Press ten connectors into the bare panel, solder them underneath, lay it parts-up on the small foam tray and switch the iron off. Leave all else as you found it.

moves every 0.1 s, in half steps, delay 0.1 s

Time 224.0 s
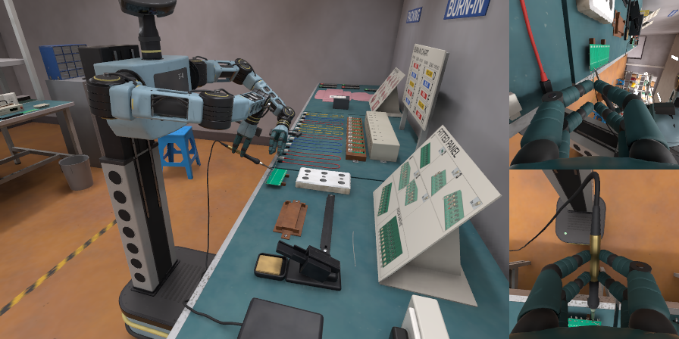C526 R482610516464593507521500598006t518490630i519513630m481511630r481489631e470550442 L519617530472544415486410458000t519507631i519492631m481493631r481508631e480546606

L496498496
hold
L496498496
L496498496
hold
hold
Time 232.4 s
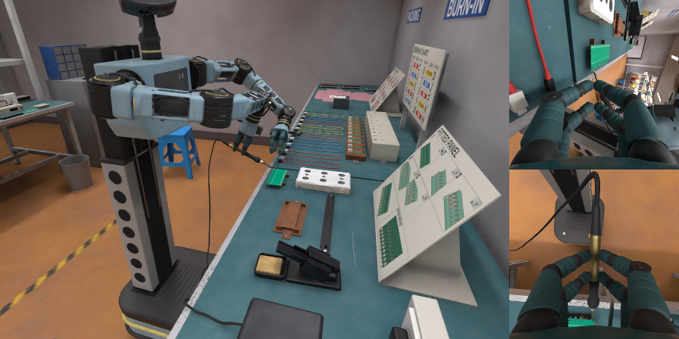C526 R483609519464593507521500598006t519490630i519513630m481511630r481489631e470550446 L520616532472544415486410458000t519507631i519492631m481493631r481508631e480546606

R498494498 L498496502
L496496502
R496496498 L496496502
hold
hold
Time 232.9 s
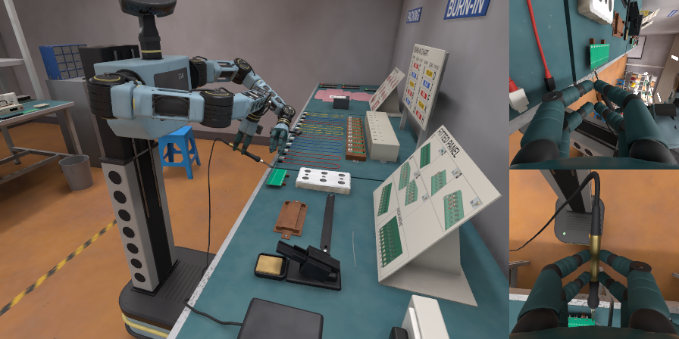C526 R483609519464593507521500598006t519490630i519513630m481511630r481489631e470550445 L520616533472544415486410458000t519507631i519492631m481493631r481508631e479546606

R498498498
hold
hold
R487480481e503486480
R478462463e505474454
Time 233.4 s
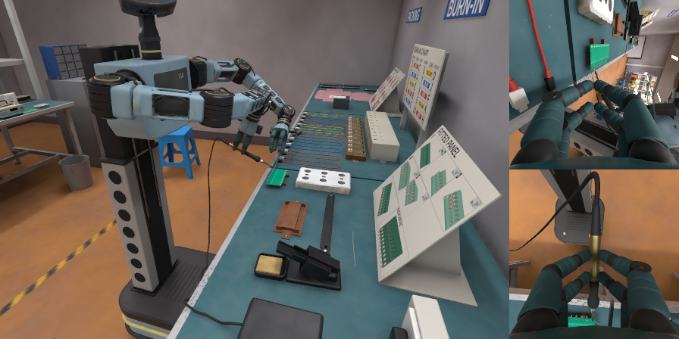C526 R482608518464593507521500598006t519490630i519513630m481511630r481489631e470549444 L520616533472544415486410458000t519507631i519492631m481493631r481508631e479546606

R474456432
R473462408
R478476389500500502500
R485486379500500504500
R487494373
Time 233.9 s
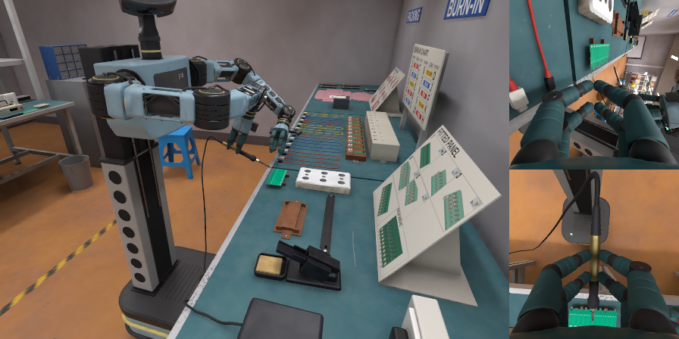C526 R478601498464593508521499598006t519490630i519513630m481511630r481489631e468546423 L520616533472544415486410458000t519507631i519492631m481493631r481508631e479546606

R489496371e462492394
R487498371498500504500e454492397
R487498371e447488403
R487498371
R489498371500500504500
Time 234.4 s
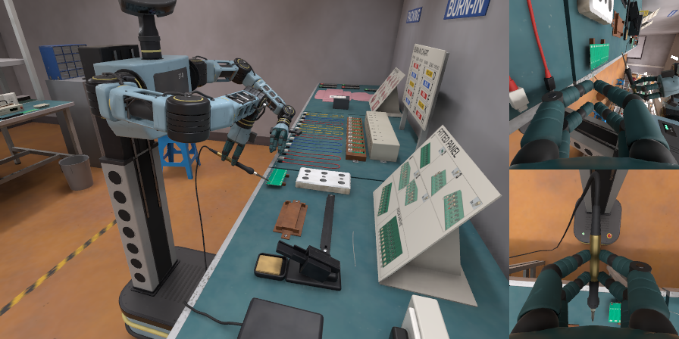C526 R476601470463593509522499598006t519490630i519513630m481511630r481488631e458544399 L520616533472544415486410458000t519507631i519492631m481493631r481508631e479546606

R489498371
R489498371
R487498371498500504500
R487496371e429490446
R487498371e425488450
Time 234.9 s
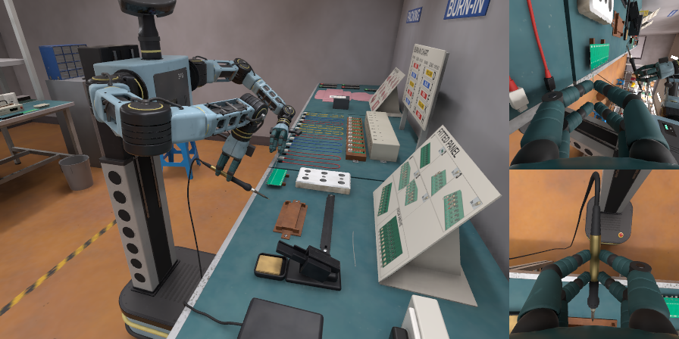C526 R474600442461592509522499598006t519490630i519513630m481511630r481488631e441543383 L520616533472544415486410458000t519507631i519492631m481493631r481508631e479546607

R489498371498500502500e428488458
R489498371i500464476r500535477
R489498371500500504500
R489500371
R493504373
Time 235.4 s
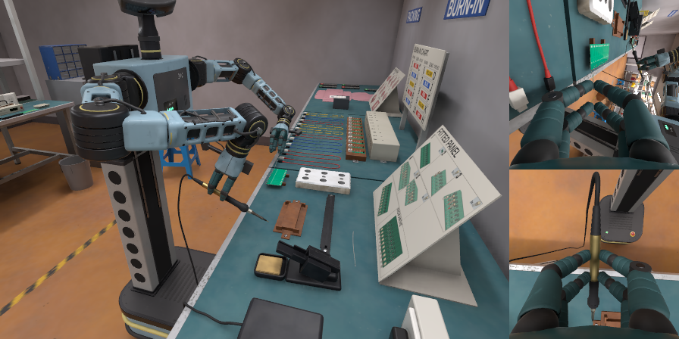C526 R472600414460591510522499597006t519490630i519513630m481511630r481489631e425542375 L520616532472544415486410458000t519507631i519492631m481493631r481508631e479546606

R503516384
R510526394
R515532413
R516532431
R510528457
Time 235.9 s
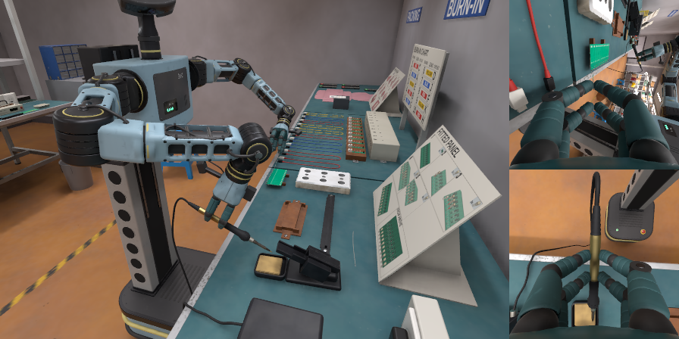C526 R474605392459591510522499597006t519490630i519513630m481511630r481489631e422544374 L520616532472545415486410458000t519507631i519492631m481493631r481508631e479546606

R505522480
R498516496
R494510500e502496500
R488506501
R482502503
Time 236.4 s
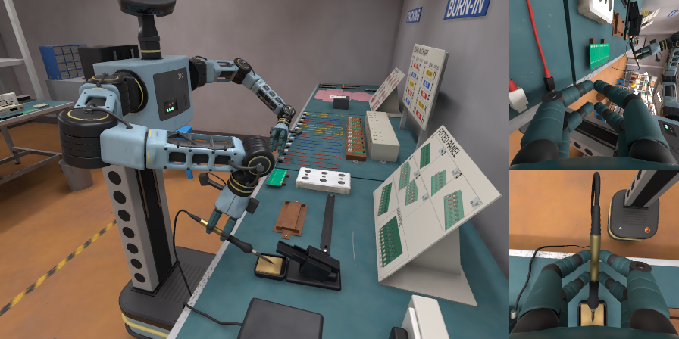C526 R474609389459591509522500598006t519490630i519513630m481511630r481489631e422544374 L520616532472545415486410458000t519507631i519492631m481493631r481508631e479546606

R480500505
R478498505
R480498505
R480498505
R482494503500502502500
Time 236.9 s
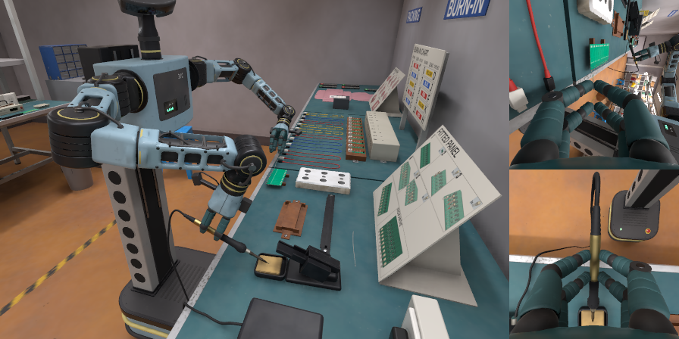C526 R470609390460591509522500598006t519490630i519513630m481511630r481489631e418544373 L520615532472545415486410458000t519507631i519492631m481493631r481508631e479546606

R486488503
R492488502
hold
hold
hold
hold
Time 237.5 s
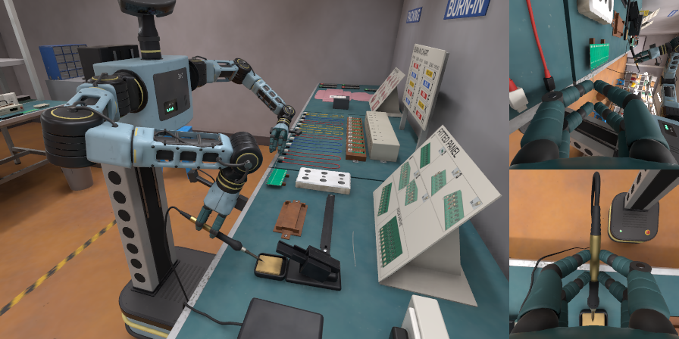C526 R469607391459591509523500597006t519490630i519513630m481511630r481489631e417543373 L520616532472545415486410458000t519507631i519492631m481493631r481508631e479546606

hold
hold
R498498502
hold
hold
hold
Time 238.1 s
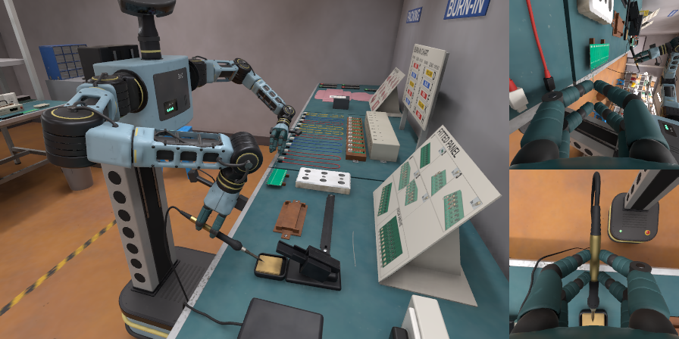C526 R469607391459591510523500597006t519490630i519513630m481511630r481489631e417543373 L520616532472545415486410458000t519507631i519492631m481493631r481508631e479546606

R499484524
R499470552
R499460584
R502462604
R505474620500498498500e545494513
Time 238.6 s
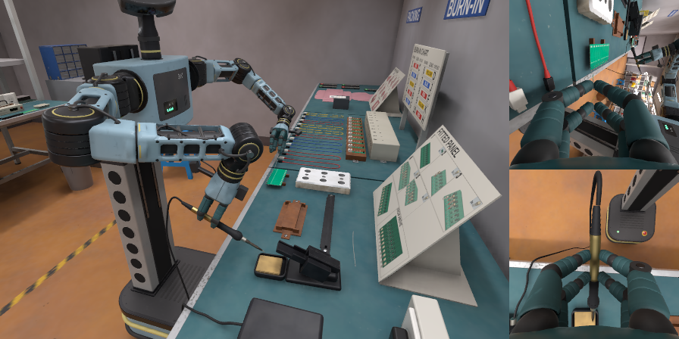C526 R469603401459591509523501597006t519490630i519513630m481511630r481489631e420542373 L520615532472545415486410458000t519507631i519492631m481493631r481508631e479546606

R509488627e555496517
R509496629e565502524
R509500631502500498500e570506530
R509500631e574506536
R509500631e582504547
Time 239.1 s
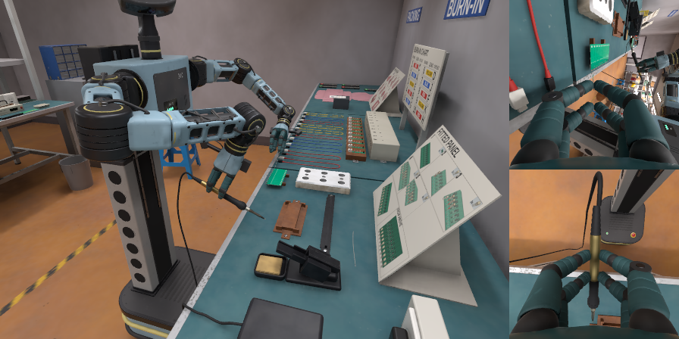C526 R471600429460591508522501598006t519490630i519513630m481511630r481489631e434543379 L520616532472545415486410458000t519507631i519492631m481493631r481508631e479545606

R509500631502500498500
R509500631
R509500631
R507500629502500496500
R507502631e572504582
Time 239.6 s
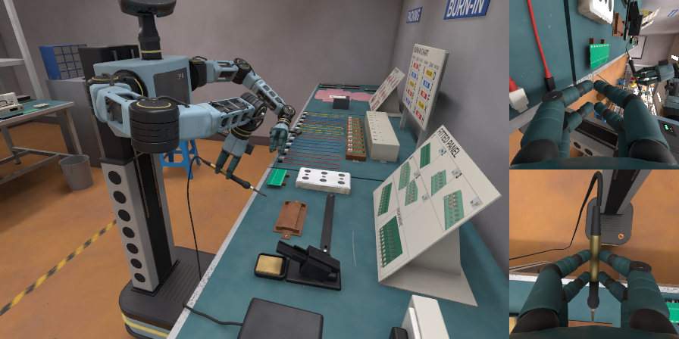C526 R474601458461592507521501598006t519490630i519513630m481511630r481489631e452544393 L520616533472545415486410458000t519507631i519492631m481493631r481508631e479546607

R509502631
R509500631
R509500629500500496500
R507500629
R509500629e538502612
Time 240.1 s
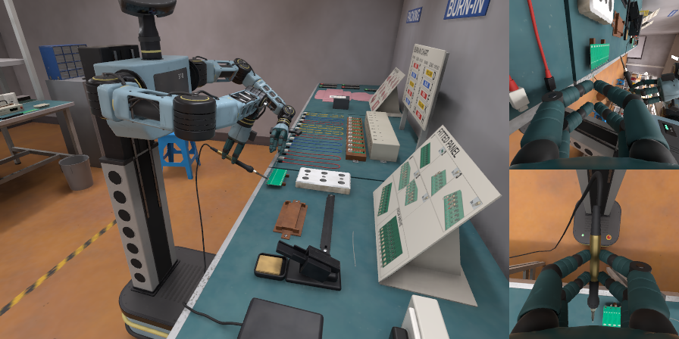C526 R476601486462592507521501598006t519490630i519513630m481511630r481489631e466546416 L520616533472545415486410458000t519507631i519492631m481493631r481508631e479546607

R509502625e530500616
R509506617
R513516595502500496500
R516524573
R519532551
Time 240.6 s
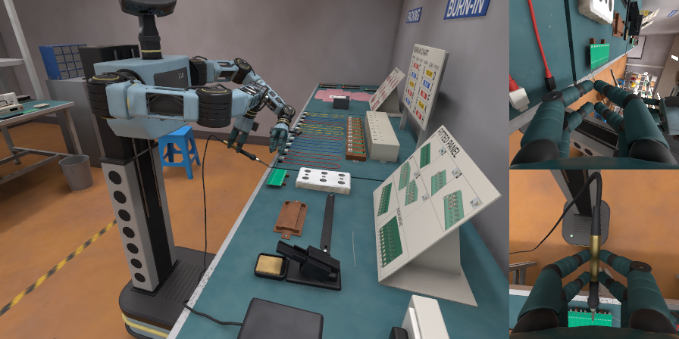C526 R479603512463593506520501598006t519490630i519513630m481511630r481489631e470547439 L520616533472544415486410458000t519507631i519492631m481493631r481508631e479545606

R520534539
R513524525
hold
R500502502
hold
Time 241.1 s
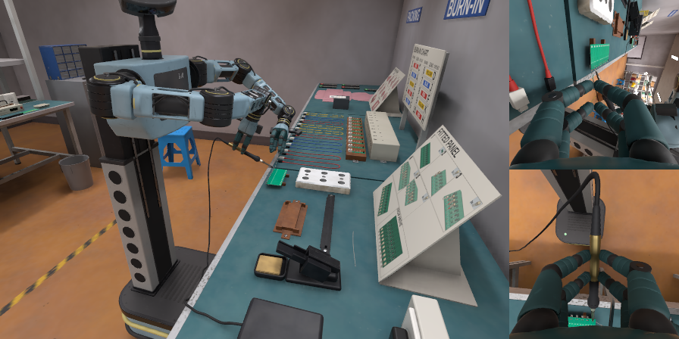C526 R482608518463593507520501598006t519490630i519513630m481511630r481489631e470549445 L520616533472544415486410458000t519507631i519492631m481493631r481508631e479545606

hold
hold
hold
R498502500 L496498498
R498504498 L496500494
